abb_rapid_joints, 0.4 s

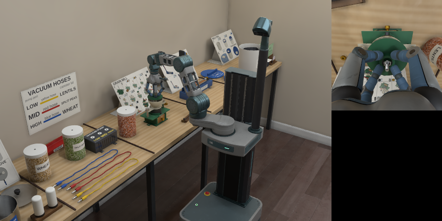R joints 72 30 24 82 1 74 -58, 18 -572 214, -1 0 -100, 71 -71 0, 31, tips 0 -24 157, 26 0 157, 0 26 157, -25 0 157. Torso joints 580. Base. Camera 1881 920 1280, -71 -54 -45, -60 80 -1
MoveAbsJ [72.4,29.7,23.6,81.9,1.2,74.4,-58.1], vmax, fine, tool0;
g_MoveTo 31.4;
Set_thumb [0.0,-24.4,157.0];
Set_index [25.9,0.0,157.2];
Set_middle [0.0,26.0,156.9];
Set_ring [-24.6,0.0,156.8];
Set_torso [579.9];
Set_base [0.0,0.0,0.0];

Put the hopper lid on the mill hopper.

MoveAbsJ [72.1,30.1,24.0,83.3,1.1,72.6,-58.0], vmax, fine, tool0;
g_MoveTo 17.0;
Set_thumb [0.0,-14.9,153.3];
Set_index [9.9,-1.0,150.2];
Set_middle [2.0,12.0,150.9];
Set_ring [-10.6,-1.0,150.8];
Set_base [-0.1,0.0,0.0];
